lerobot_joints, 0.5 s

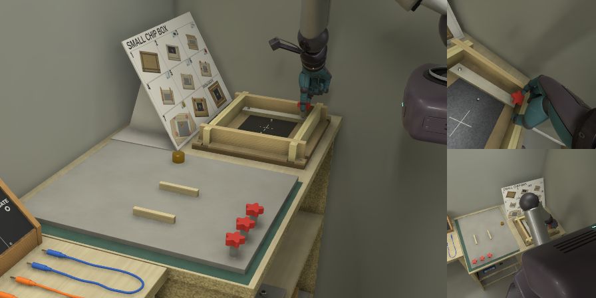R joints 2 60 -38 107 2 5 71, 421 -318 80, 3 5 -100, -1 -100 -5, 29, tips 15 17 124, 15 80 125, 6 43 73, -10 40 65, -21 38 57. Torso joints 844. Base. Camera 134 1229 630, 29 -86 -41, -94 -34 4
{"j1.pos": 1.6, "j2.pos": 60.2, "j3.pos": -37.7, "j4.pos": 107.3, "j5.pos": 1.7, "j6.pos": 4.9, "j7.pos": 70.9, "grip.pos": 31, "thumb_x.pos": 15.3, "thumb_y.pos": 17.2, "thumb_z.pos": 124.3, "index_x.pos": 15.0, "index_y.pos": 79.7, "index_z.pos": 125.2, "middle_x.pos": 6.2, "middle_y.pos": 43.4, "middle_z.pos": 73.2, "ring_x.pos": -9.8, "ring_y.pos": 40.1, "ring_z.pos": 65.2, "little_x.pos": -21.0, "little_y.pos": 38.1, "little_z.pos": 57.5, "t1.pos": 843.9, "forward.pos": 0.0, "left.pos": 0.0, "turn_left.pos": 0.0}

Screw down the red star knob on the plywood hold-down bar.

{"j1.pos": 0.0, "j2.pos": 57.7, "j3.pos": -36.5, "j4.pos": 113.2, "j5.pos": -1.3, "j6.pos": -0.4, "j7.pos": 66.9, "grip.pos": 28, "thumb_x.pos": 15.4, "thumb_y.pos": 16.9, "thumb_z.pos": 124.3, "index_x.pos": 15.4, "index_y.pos": 72.6, "index_z.pos": 125.4, "middle_x.pos": 6.2, "middle_y.pos": 43.5, "middle_z.pos": 73.4, "ring_x.pos": -9.9, "ring_y.pos": 40.3, "ring_z.pos": 65.6, "little_x.pos": -21.1, "little_y.pos": 39.0, "little_z.pos": 58.7, "t1.pos": 843.8, "forward.pos": -0.1, "left.pos": 0.1, "turn_left.pos": 0.0}
